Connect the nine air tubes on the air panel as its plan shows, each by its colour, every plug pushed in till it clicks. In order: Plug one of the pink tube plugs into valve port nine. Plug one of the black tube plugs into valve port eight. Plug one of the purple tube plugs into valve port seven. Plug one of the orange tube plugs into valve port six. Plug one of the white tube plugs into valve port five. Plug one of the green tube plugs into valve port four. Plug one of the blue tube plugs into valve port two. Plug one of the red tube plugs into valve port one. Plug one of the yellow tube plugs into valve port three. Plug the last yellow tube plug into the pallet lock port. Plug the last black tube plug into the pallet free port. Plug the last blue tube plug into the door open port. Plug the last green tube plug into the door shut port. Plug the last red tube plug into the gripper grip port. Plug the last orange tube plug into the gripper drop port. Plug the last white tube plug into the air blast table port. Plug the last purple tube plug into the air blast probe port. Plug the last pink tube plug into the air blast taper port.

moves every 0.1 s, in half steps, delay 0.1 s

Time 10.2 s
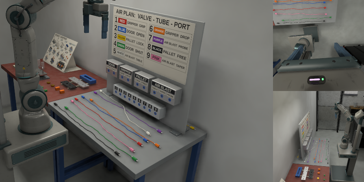C524 R462562522500600500571500430110e385548525

hold
R502502501
R508506507501500496500
R519514517503498492500
R529522531503498486500
R539532545504498482500
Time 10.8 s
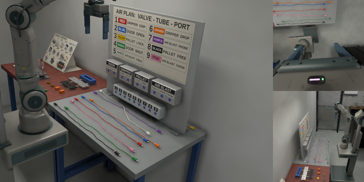C524 R463563524503600500571498430110e385548525

R547540561508498477500
R552546575514498473500
R551548590517498470500
R546550605519498469500
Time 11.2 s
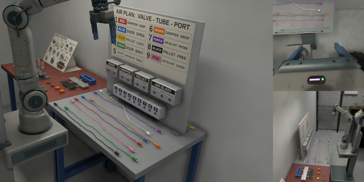C524 R473571535517598506571491431110e382548524

R537548619524500468500
R526548626528500469500
R513544627531500471500e474506472
R501540625533500473500
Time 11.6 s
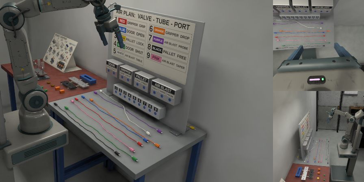C524 R481581558537591520569487429110e377549521

R488534619534500476500
R480530607533500480500
R472526594531498483500
R471522577528498486500e485508476
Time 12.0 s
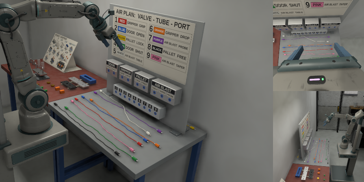C524 R479588582551577538567491427110e372550517

R472516562525498490500e489506477
R475512546520500492500e491506482
R481508529513500494500
R490504516507500498500
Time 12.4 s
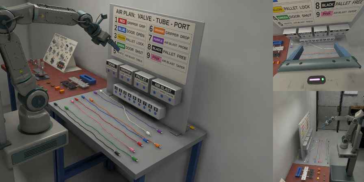C524 R474592595557565550567499426110e369551513

hold
hold
hold
hold
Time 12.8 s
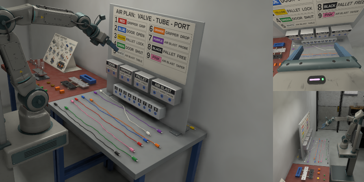C524 R473592597557563552567500426110e369552512

R491512507500498500460
R481528519500496500460
R465550534498492499460
R454562546496486499460
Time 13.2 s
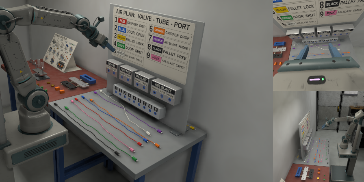C524 R470596599556563553569500427056e369552512

R448574552494476500476
R445576555491466501500
R443576554489462500500
R443576554489460500500
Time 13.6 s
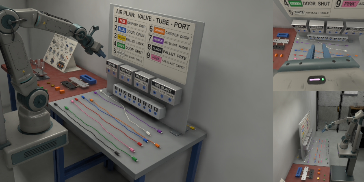C524 R460610610546566559581497441026e373551512

R444574552489460500500
R444574550490462503500
R444574550490462503500
R442574550489462500500
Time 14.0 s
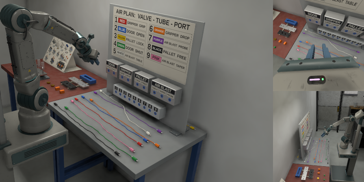C524 R449625621529571564593494465026e384549515

R442574550489460500500
R442574550491460501500
R442574550491460501500
R442572550489462500500
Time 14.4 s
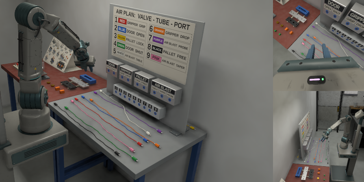C524 R437641631511576565599493492026e394548527

R445572549489462500500
R446572547491462501500e474516622
R448574545491460501500e484524617
R449576544491460501500
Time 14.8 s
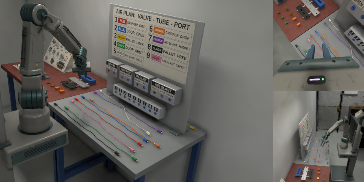C524 R426656641494580559598494519026e390550550

R449580542489460500500
R450580540489462500500
R455582537492462499500
R456586535492462499500
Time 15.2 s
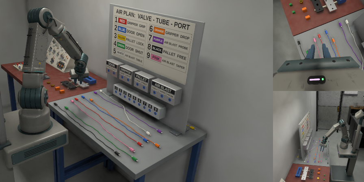C524 R416672650479584549589496545026e388557573

R458590534491468501500e495562594
R464588532493476502500e493562587
R472580526496486501500e495556568
R480566521498492499500e499544551
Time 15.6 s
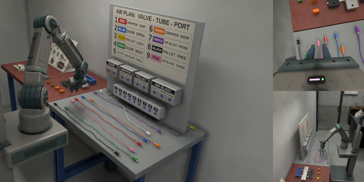C524 R408690657469587539578500563026e388569592

R487548512e501532532
R491532507e501520522
R495516502
hold
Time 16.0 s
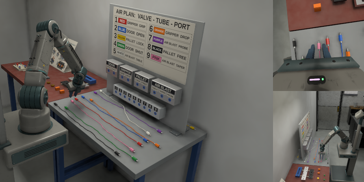C524 R406700659468587538577500564026e388576600

hold
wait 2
R502512501
R504524501
R504536501502502501500
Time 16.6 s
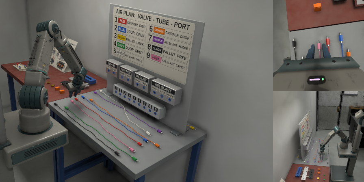C524 R405701659468587538577500564026e388577600

R502538501
R501534498
R500524500
R500516500
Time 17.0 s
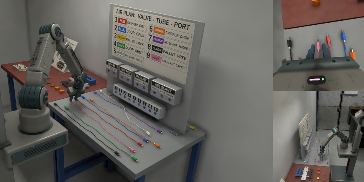C524 R406708659468586539577500563026e390582604

R500510500
R500506500
R500506500
hold
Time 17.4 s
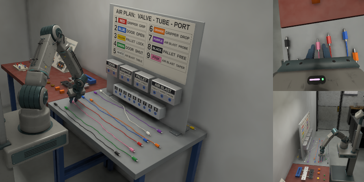C524 R406710659468586539577500563026e391583606

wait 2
R503502499
hold
R503502497
R503504497
hold
R503504497
hold
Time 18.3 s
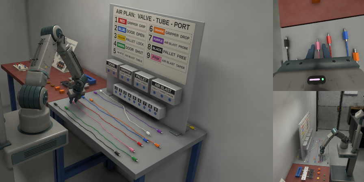C524 R406711659468586540577500563026e391584606

hold
R503504497498500499474
R503502497
hold
hold
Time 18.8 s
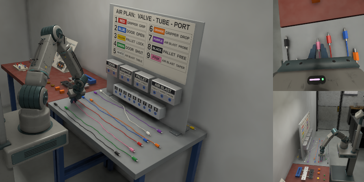C524 R406711659468586539577500564015e391584606

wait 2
R505486491
R510464484
R514434477500502500500e492452457
R517414470500504500500e491438442
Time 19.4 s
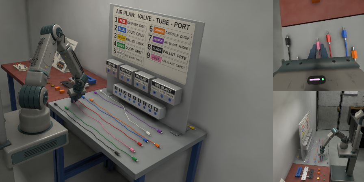C524 R407708658468586539577500563015e391581604

R521400465500508500500e490428425
R523394464500514500500e492426414
R526392462500520500500e491430406
R526392462499526502500e491432397
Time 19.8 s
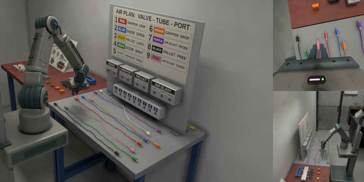C524 R411689651471586541581499559015e389568590

R533394461499530502500e493440392
R540400457500530500500
R551410450500530500500
R564422444500532500500
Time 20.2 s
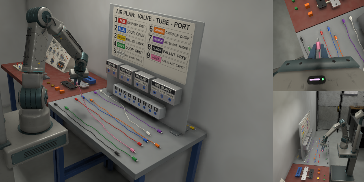C524 R418667643479586546591500542015e388555568

R579440438497532501500
R588458435497532501500
R596480436500532500500
R599496435500532500500
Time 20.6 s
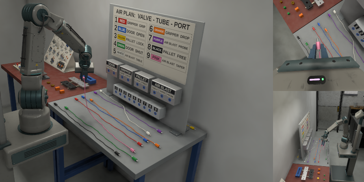C524 R433654631489586549598500521015e391550550

R601510436500532500500
R602518438498532499500e512506527
R602522438498532499500e513510543
R602520438498532499500e520512547
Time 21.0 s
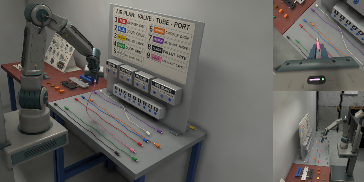C524 R453655617500586551600501499015e395550549

R603520436501532498500e528514548
R603520434501532498500e535518552
R603520436500532500500
R603518436500532500500
